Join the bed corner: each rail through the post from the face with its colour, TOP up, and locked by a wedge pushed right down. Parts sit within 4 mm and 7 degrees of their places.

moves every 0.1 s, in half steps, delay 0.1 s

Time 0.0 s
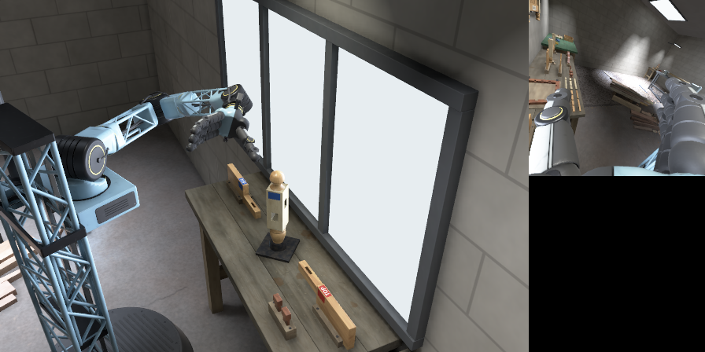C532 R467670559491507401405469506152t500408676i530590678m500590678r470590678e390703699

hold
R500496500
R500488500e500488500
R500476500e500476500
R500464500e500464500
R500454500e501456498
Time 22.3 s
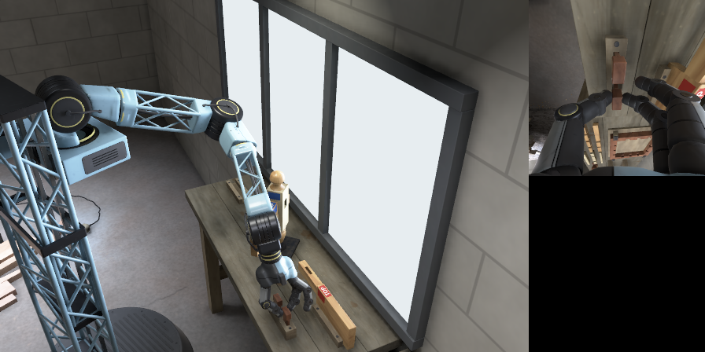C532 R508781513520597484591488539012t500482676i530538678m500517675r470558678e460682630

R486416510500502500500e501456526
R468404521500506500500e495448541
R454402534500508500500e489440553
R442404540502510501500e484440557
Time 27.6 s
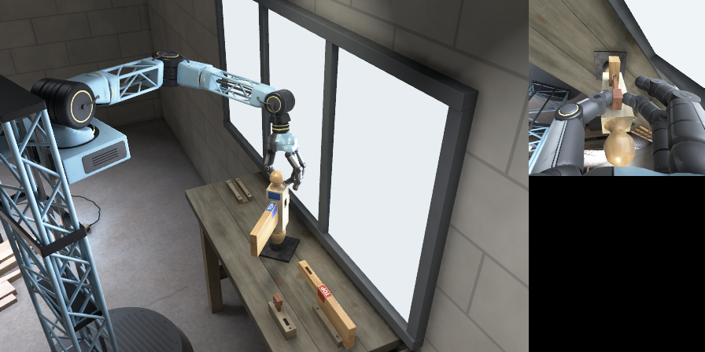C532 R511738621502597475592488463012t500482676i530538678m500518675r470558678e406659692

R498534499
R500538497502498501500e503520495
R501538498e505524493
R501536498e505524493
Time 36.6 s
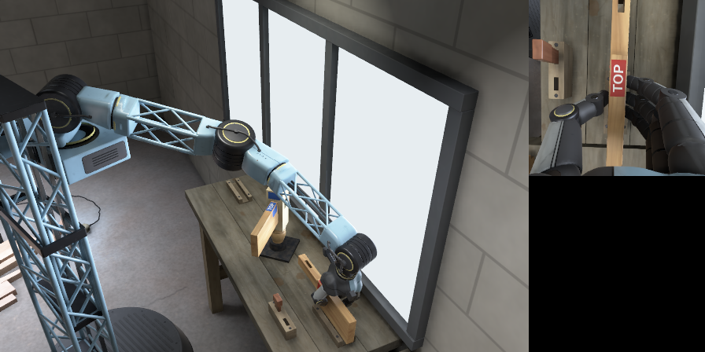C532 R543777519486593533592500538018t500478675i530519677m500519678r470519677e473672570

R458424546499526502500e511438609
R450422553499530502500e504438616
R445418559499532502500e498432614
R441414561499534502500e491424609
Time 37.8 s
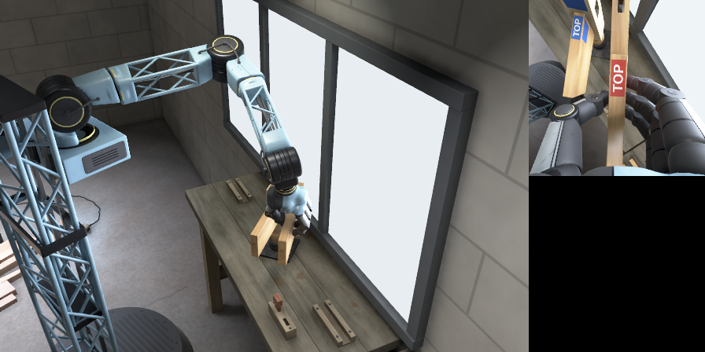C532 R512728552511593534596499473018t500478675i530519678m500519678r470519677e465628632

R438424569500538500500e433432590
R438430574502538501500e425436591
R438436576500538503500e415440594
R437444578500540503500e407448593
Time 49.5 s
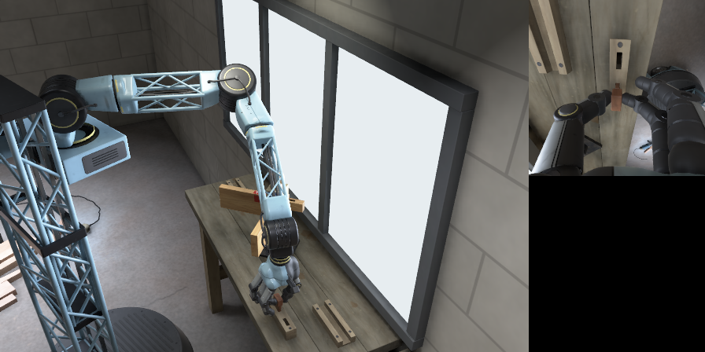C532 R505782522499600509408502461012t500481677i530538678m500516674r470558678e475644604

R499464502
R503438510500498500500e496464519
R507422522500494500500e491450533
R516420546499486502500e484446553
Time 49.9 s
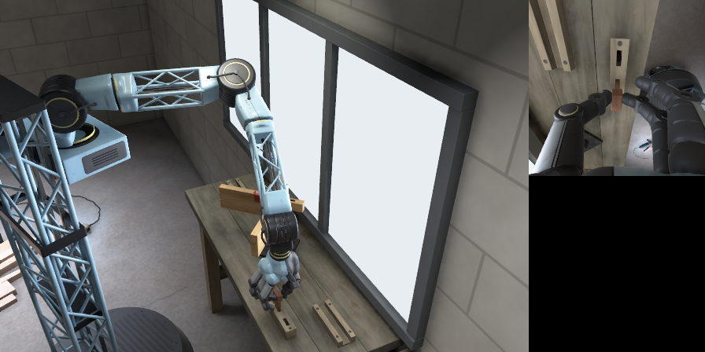C532 R504776523499600509408502461012t500481676i530538678m500517674r470558678e474639606

R522424569500480503500e479446564
R526432587502476501500e474448570
R527434590500474500500e471450572
R527434590500474500500e467450570
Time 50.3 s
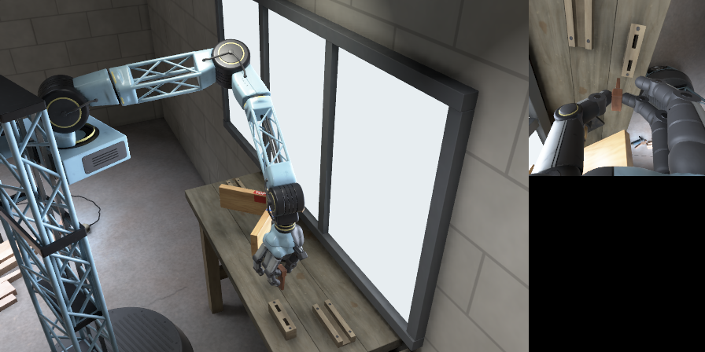C532 R508760535497600508414502450012t500482676i530538678m500517674r470558678e470628618

R528434591502474501500e465452566
R527436590502474501500e464454560
R527436590500476500500e461456561
R524436591500476500500e460460560
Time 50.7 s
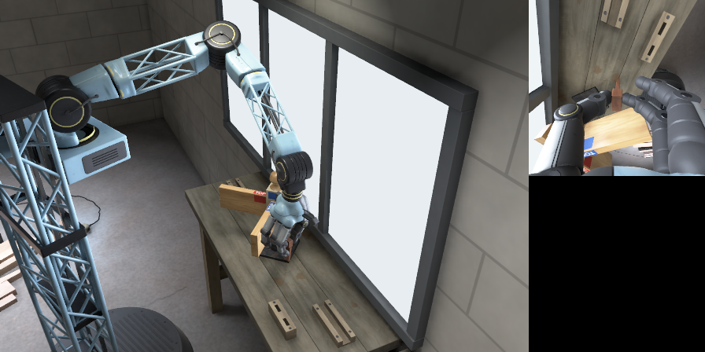C532 R514747554496600508424502434012t500482676i530538678m500517674r470558678e463618632

R521436594502474501500
R519436594500474503500
R516438595502474501500
R512440597500472500500e451460551
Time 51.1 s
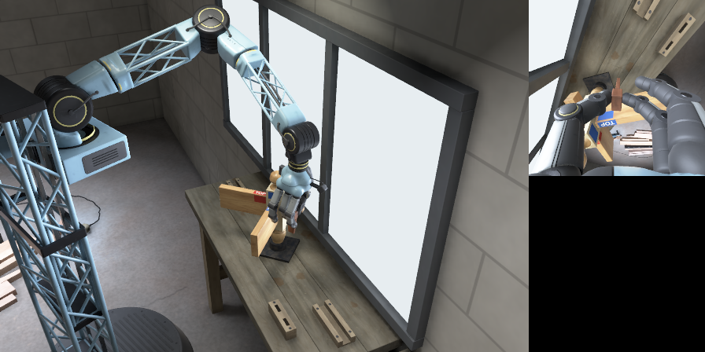C532 R518734573494600507437502422012t500482676i530538678m500517674r470558678e454609644

R508444596500470500500e451468551
R504450591502472501500e452470547
R502458580502474501500
R501480557502482501500
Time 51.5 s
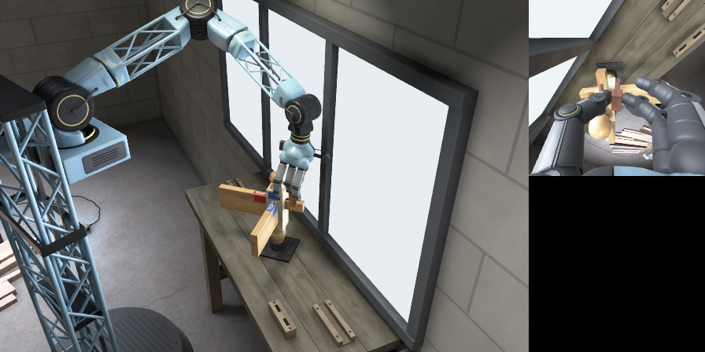C532 R520722592493600505454502411012t500482676i530538678m500517674r470558678e444602654

R501500537500488500500
R501518516
R501520506
hold
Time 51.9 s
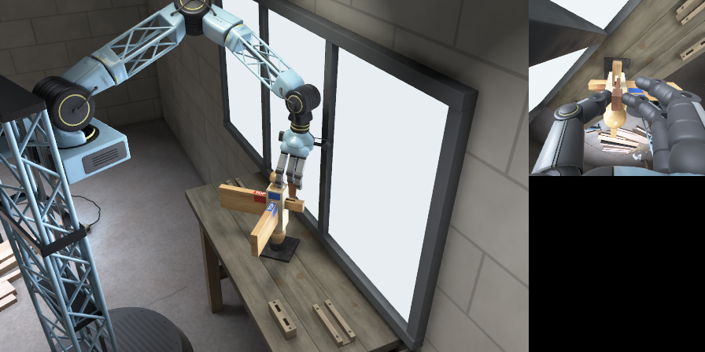C532 R520721601493600504463501407012t500482676i530538678m500517674r470558678e441600658

hold
hold
R500500500
hold
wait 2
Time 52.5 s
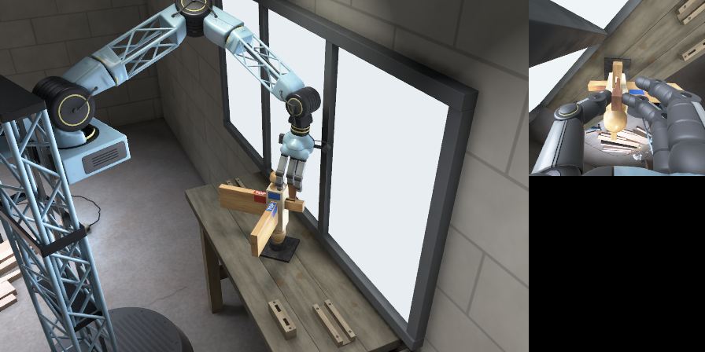C532 R520722601493600505463502407012t500482676i530538678m500517674r470558678e441601658

R496504502
R497508505
R495510507
R495508507
R497510505
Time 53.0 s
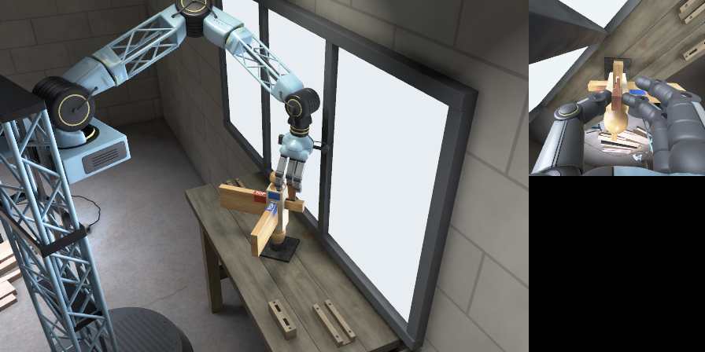C532 R520724602493600505463502407012t500482676i530538678m500517674r470558678e441601658

R498512503
R499514502
R500512500e503512502
Re503510502
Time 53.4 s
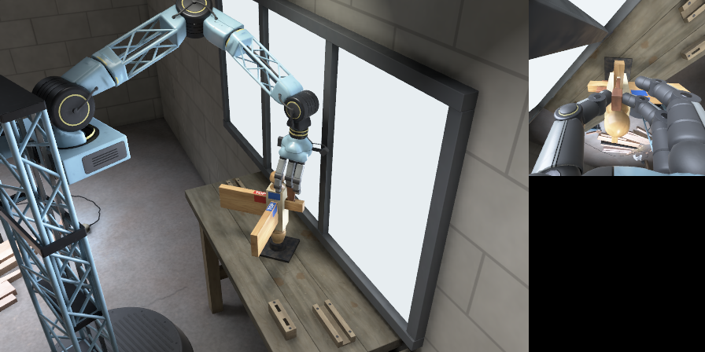C532 R519726602493600505463502407012t500482676i530538678m500517674r470558678e441602658

R500502500
hold
hold
hold
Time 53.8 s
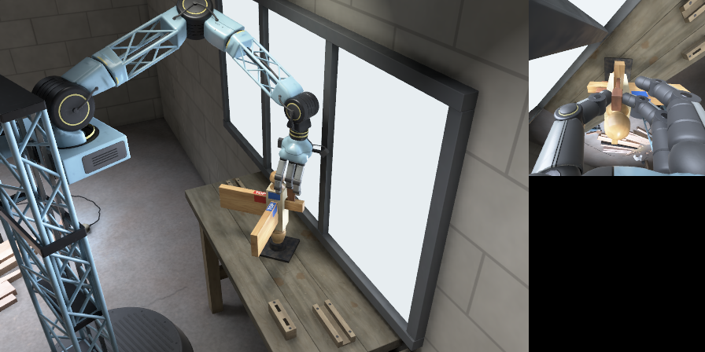C532 R519727602493600505463502407012t500482676i530538678m500517674r470558678e441604659

R498512499
R498524499503500500500
R497534498
R500536497503500500500
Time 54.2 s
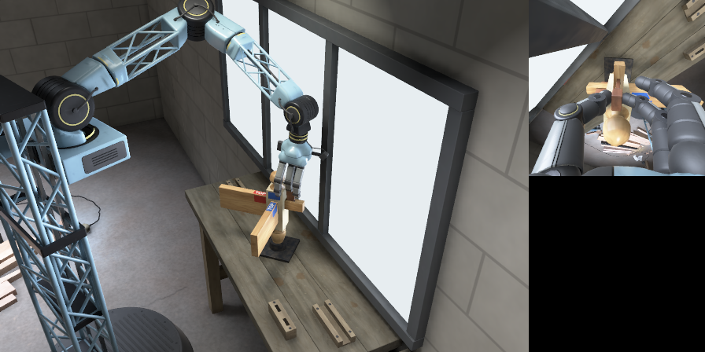C532 R519730602493600506463503407012t500482676i530538678m500517674r470558678e442605658

R497538498e511526498
R498536499503502500500
R497530498
R500524497
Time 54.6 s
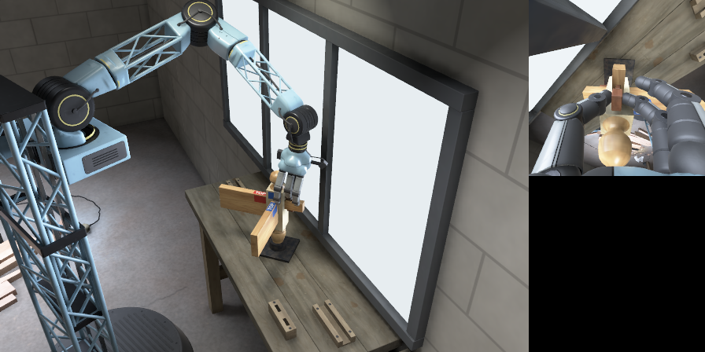C532 R519738602493599507462504408012t500482676i530538678m500517674r470558678e444609658

R498518499
R499514502501500498500
hold
R498504499
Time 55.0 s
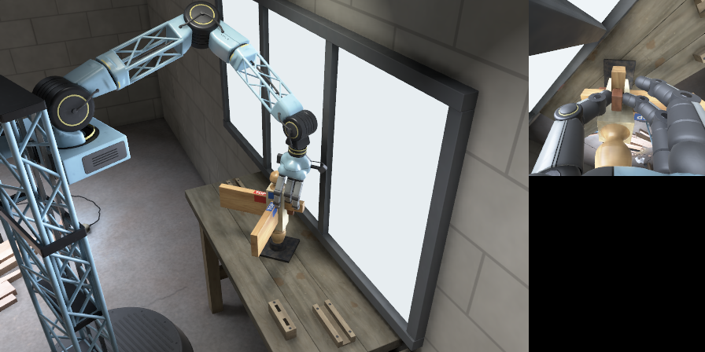C532 R519741602493599508462505408012t500482676i530538678m500517674r470558678e446610657

hold
hold
Rt500485499m500507498
Rt500488497
Rt500490496m500507498
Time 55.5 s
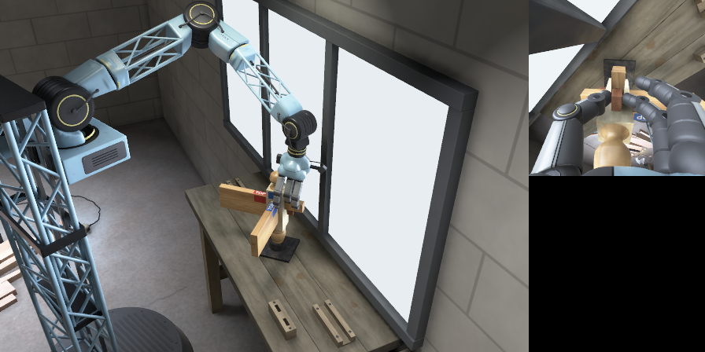C532 R518741602494599508462505408017t500478676i530538678m500518673r470558678e446610657

Rt500486499m500511501
Rt500492502m500511502
Rt500495503m500508502
Rt500500502m500503501
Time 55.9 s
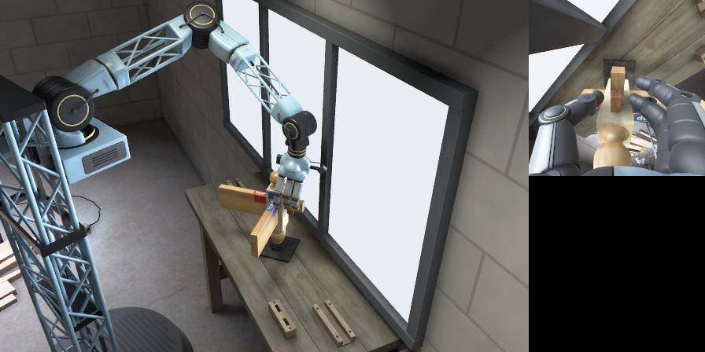C532 R518741602494599508462505408043t500465675i530538678m500531673r470558678e446611657

R500500500
Rt500502500m500499502
Rm500498503
Rm500499503
Rt500501500
Rt500501500
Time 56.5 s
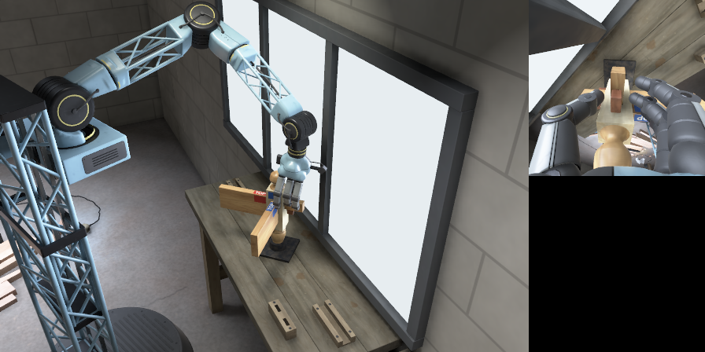C532 R518741602494599508462505408042t500466676i530538678m500531677r470558678e446611657

R500492500t500490500i500503501m500510501r500483500
R501478498t500487500i500506501m500514501r500487500
R501458498498500499500t500484500i500509501m500516501r500493500
R498438496498500496500t500486500i500511500m500513500r500504500e477464511
R491420496494500491500t500487500i500512500m500512500r500509500e459448523
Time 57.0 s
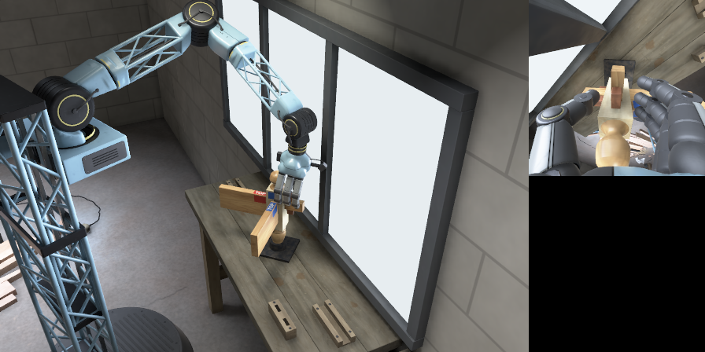C532 R519737601494600508462505408064t500456676i530544679m500543678r470546678e445608657

R480408493490502483500t500487500i500512500m500512500r500511500e437432534
R467404491487502476500t500487500i500512500m500512500r500512500e417422544
R452408485485502472500t500487500i500512500m500512500r500512500e403420546
R439416479484500471500t500487500i500512500m500512500r500512500e398422543
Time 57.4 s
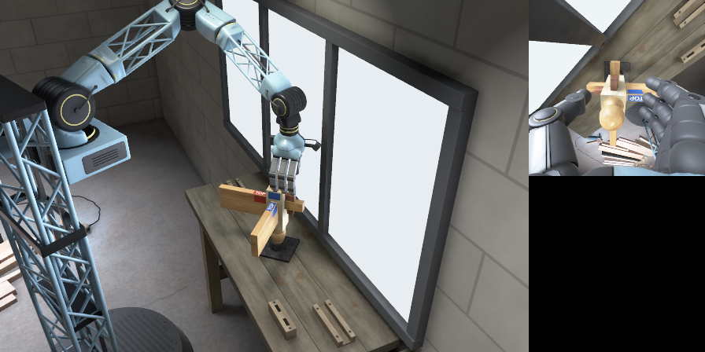C532 R515720600505600502462504408093t500441676i530558679m500558679r470557679e433595663

R427430472484500471500t500487499i500511499m500512499r500512499e396426536
R424442473484498474500t500486499i500511499m500511499r500511499e401434528
R428454473485500477500t500488500i500511500m500511500r500511500e412446521
R445466478488500482500t500488500i500512500m500511500r500511500e431460514
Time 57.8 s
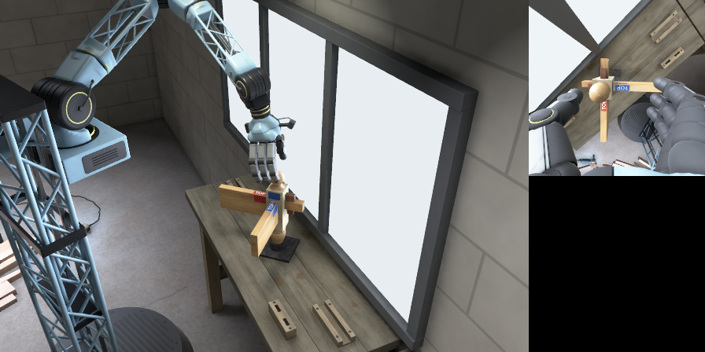C532 R502705595525597492462502407122t500427676i530571678m500572678r470572678e413579669

R460478484492500487500t500487500i500511500m500510500r500510500
R477488488495500494500t500491501i500508500m500507501r500507501
R489496495497500498500t500492500i500507500m500507500r500507500
Rm500505500r500505500
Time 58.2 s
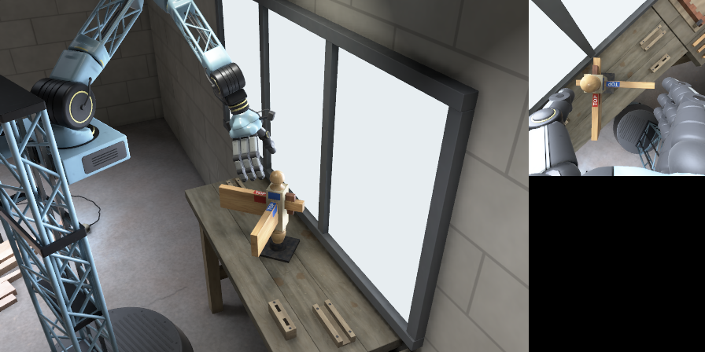C532 R493699591535593487463501407150t500412676i530586678m500585678r470585678e402572671

hold
hold
hold
hold
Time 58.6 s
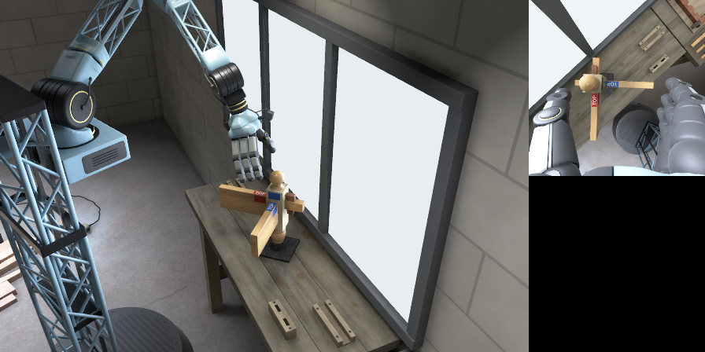C532 R493699591535593486463500407152t500408676i530590678m500591678r470590678e402572671

hold
hold
hold
hold
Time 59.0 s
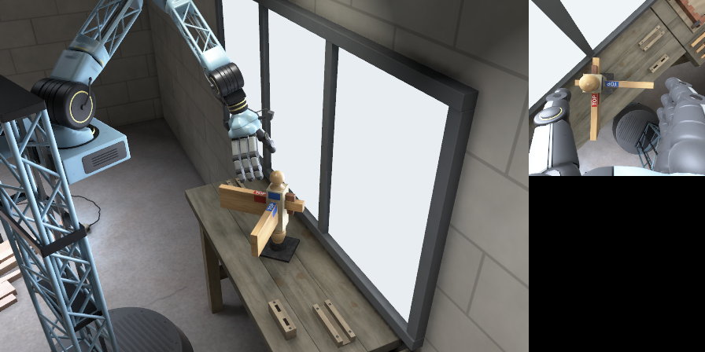C532 R493699591535593486463500407152t500407676i530590678m500590678r470590678e402572671

hold
hold
hold
hold
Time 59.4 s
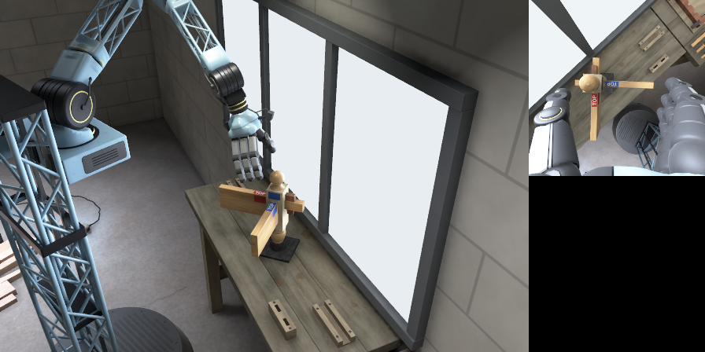C532 R493699591535593486463500407152t500407676i530590678m500590678r470590678e402572671

done
